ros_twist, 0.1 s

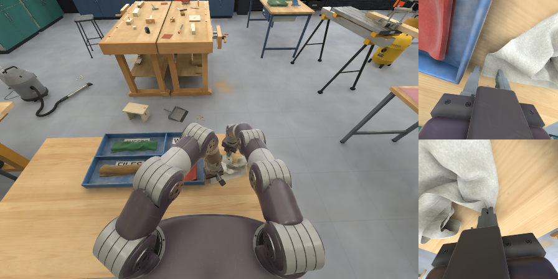R 584 -126 814, 1 0 -100, 58 81 0, 2. L 409 -22 822, 0 0 -100, 29 -96 0, 38. Base. Head 0 52. Camera 18 -1 1689, 61 0 -79, 0 -100 0

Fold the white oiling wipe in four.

right_twist: {linear: {x: 0.000, y: 0.000, z: 0.000}, angular: {x: 0.00, y: 0.00, z: 0.00}}
right_gripper: {position: 0.000}
left_twist: {linear: {x: -0.002, y: -0.001, z: 0.009}, angular: {x: 0.00, y: 0.00, z: 0.64}}
left_gripper: {position: 0.038}
cmd_vel: {linear: {x: 0.000, y: 0.000}, angular: {z: 0.00}}
head: {pan: 0.00, tilt: 0.00}
